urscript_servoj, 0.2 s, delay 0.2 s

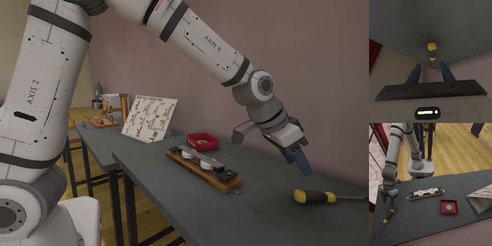R joints 11 15 110 -15 21 22, 638 -135 966, 54 -20 -81, 36 93 1, 50. Torso joints 382. Camera 220 -402 1170, 39 89 -24, 92 -40 0
servoj([0.1956, 0.2636, 1.9164, -0.2646, 0.3609, 0.3890])
rq_move(140)
set_torso([0.382])

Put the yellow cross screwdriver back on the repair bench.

halt
